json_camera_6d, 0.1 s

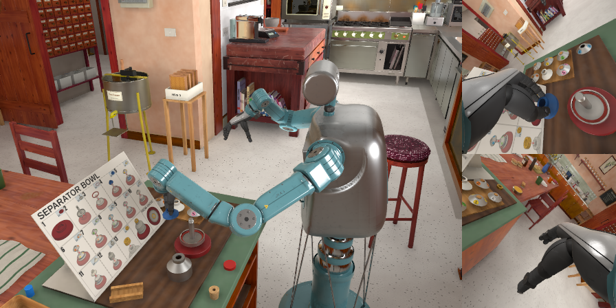R 32 -72 1724, 1 90 43, -96 -11 26, 96, tips 15 -12 123, 21 106 124, 4 106 125. L -209 188 1287, 0 90 43, 21 42 -88, 22, tips 15 -28 124, 21 -65 125, 4 -66 125. Base. Camera 1697, -1 -90 -44
{"right": {"position": [0.032, -0.072, 1.724], "rotation": [-0.286, 0.420, -0.861, -0.958, -0.113, 0.263], "gripper": 0.096, "thumb": [0.015, -0.012, 0.123], "index": [0.021, 0.106, 0.124], "middle": [0.004, 0.106, 0.125]}, "left": {"position": [-0.209, 0.188, 1.287], "rotation": [0.979, -0.092, 0.184, 0.206, 0.425, -0.882], "gripper": 0.022, "thumb": [0.015, -0.028, 0.124], "index": [0.021, -0.065, 0.125], "middle": [0.004, -0.066, 0.125]}, "base": [0.000, 0.000, 0.000]}

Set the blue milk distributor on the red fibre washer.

{"right": {"position": [0.032, -0.072, 1.724], "rotation": [-0.286, 0.421, -0.861, -0.958, -0.113, 0.263], "gripper": 0.096, "thumb": [0.015, -0.012, 0.123], "index": [0.021, 0.106, 0.124], "middle": [0.004, 0.106, 0.125]}, "left": {"position": [-0.162, 0.188, 1.282], "rotation": [0.996, -0.047, 0.072, 0.085, 0.437, -0.896], "gripper": 0.008, "thumb": [0.016, -0.039, 0.121], "index": [0.021, -0.057, 0.124], "middle": [0.004, -0.062, 0.124]}, "base": [0.000, 0.000, 0.000]}
